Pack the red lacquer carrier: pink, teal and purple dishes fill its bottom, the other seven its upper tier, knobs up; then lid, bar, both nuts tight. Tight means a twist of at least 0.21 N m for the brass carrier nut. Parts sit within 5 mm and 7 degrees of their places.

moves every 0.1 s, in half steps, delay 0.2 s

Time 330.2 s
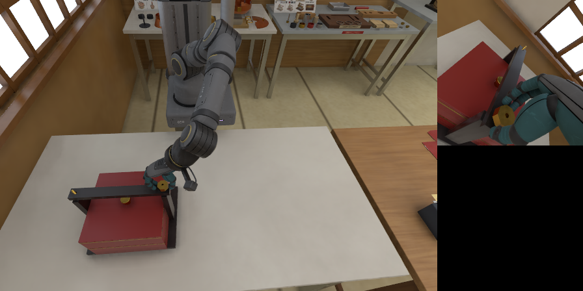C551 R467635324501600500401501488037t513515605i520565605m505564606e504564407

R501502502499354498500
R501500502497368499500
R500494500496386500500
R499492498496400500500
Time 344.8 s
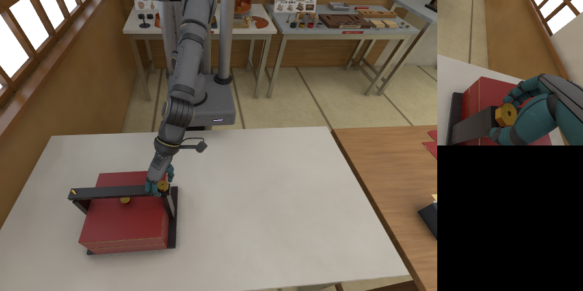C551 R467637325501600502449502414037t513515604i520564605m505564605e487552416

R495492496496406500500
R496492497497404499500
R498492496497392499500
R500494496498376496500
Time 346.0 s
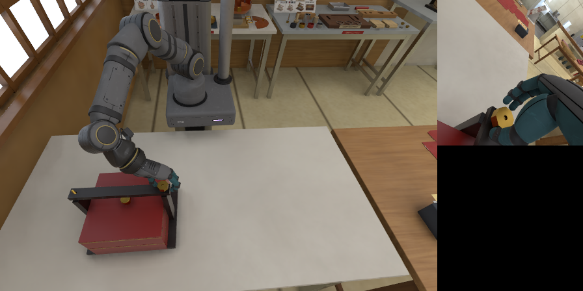C551 R468635325500600499600500506037t513515604i520564605m505564605e452574394

hold
hold
R498500501
hold
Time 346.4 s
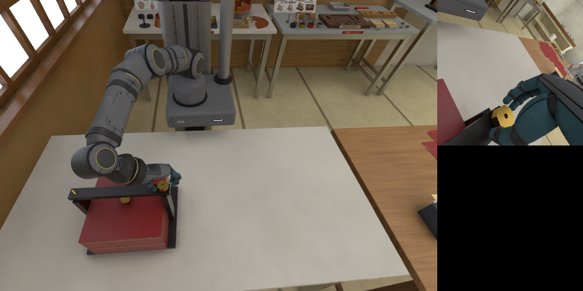C551 R467635325500600500590500544037t513515604i520564605m505564605e454582388

Rt500504500i500496500m500496500
R500500500500502500500t500505500i500495500m500495500
R500500500500504500500t500505500m500495500
Rt500504500i500495500m500495500
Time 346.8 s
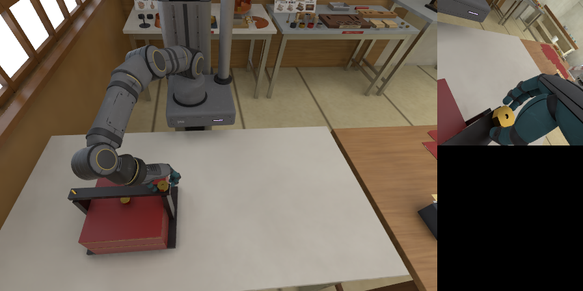C551 R467636325500600500590500544033t513516604i520562605m505562605e454582388

R500498500500504500500t500499500i500495500m500495500
R500498500500506500500i500495500m500494500
R500498500500520500500i500495500m500494500
R500500500500560500500t500502500i500499500m500499499
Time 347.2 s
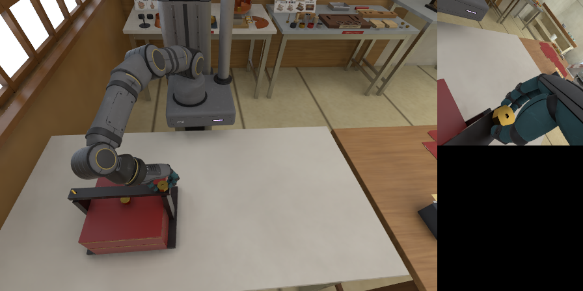C551 R467636325500600500591500542026t513518605i520556605m505556606e454582388

R499500498500600500500t500508499i500498499m500497498
R497498499500630500500t501515497i499495498m500494497
R498498501499642498500t502518496i499492498m499492497
R498498501499646498500t502516496
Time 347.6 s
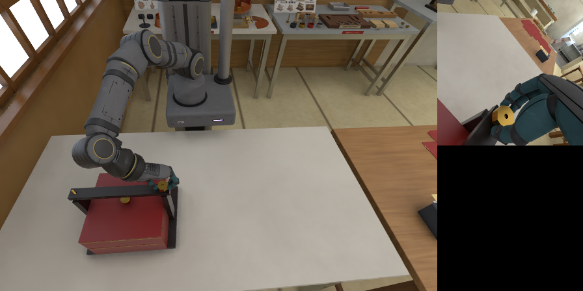C551 R468636325499600500600501508024t512518605i520555605m506555605e452575393

R498498501500646500500t502517496i499492498m499491497
R498498501500646500500
R496500502498642501500
R496500502498626501500
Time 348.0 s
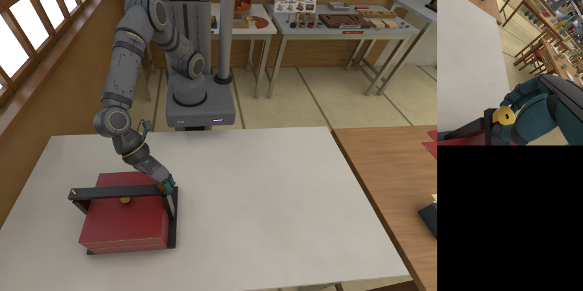C551 R468636325500600501574501432022t512519604i520553605m505554605e455558409

R497500504498610501500
R499500503497600499500
R501500502497594499500
R501500502499592498500
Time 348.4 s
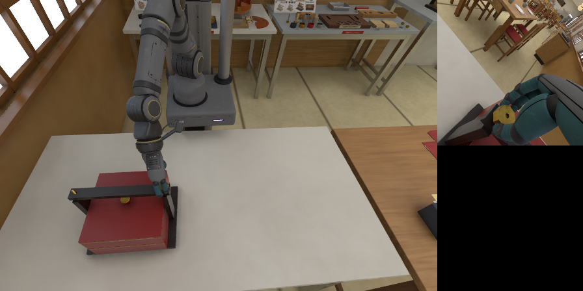C551 R467636325500600501504501400021t512521604i521554605m505555606e471550418

R501500502500592500500t503515496i498490497m500489496
R501500502501606502500
R498500501500624504500
R500498500501638506500e612558450
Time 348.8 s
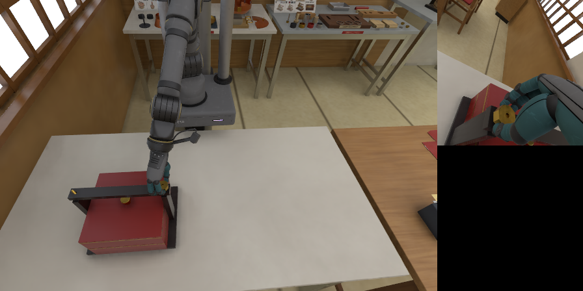C551 R467636325502600501452502412021t513521604i521554605m505556606e484551417

R501498502501644506500
R501498502500646504500
R501500502500646504500
R503500501501644502500
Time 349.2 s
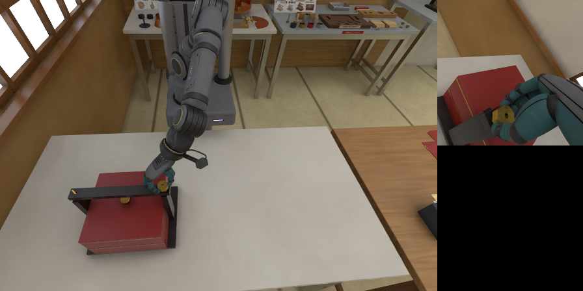C551 R467636325501600500407501463021t514520605i521554605m505554605e497558411

R504500503503638501500
R504500503503602501500
R504500503503558501500
hold
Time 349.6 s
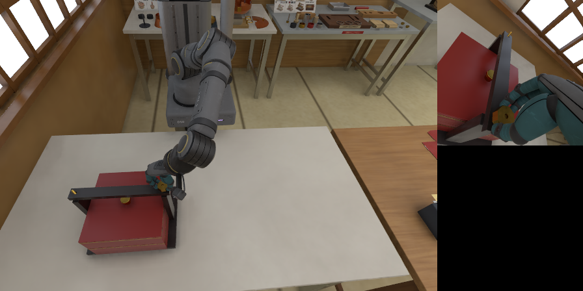C551 R467636325500600499409500542021t513520605i521554605m505554606e502574396

R503500501t500514496i498492497m500492497
Rt500516496i498491497m500491497
hold
R500498500500500500500
